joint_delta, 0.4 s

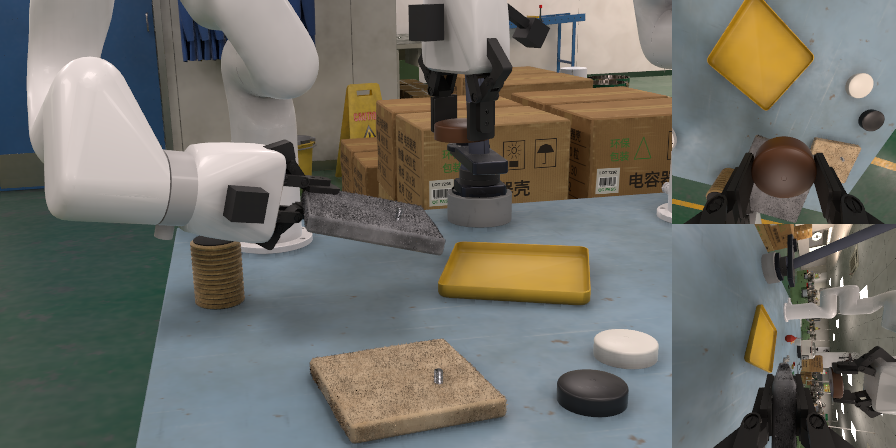R joints -67 33 46 128 28 89 130, 360 -273 137, -43 88 -21, 0 24 97, 18. L joints 72 15 -20 100 5 66 164, 377 -109 223, 0 0 -100, 92 39 0, 59. Camera 1258 -300 354, -96 5 -27, 7 100 -4

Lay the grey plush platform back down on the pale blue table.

R509478483517445421533482 L528351515753448385462485
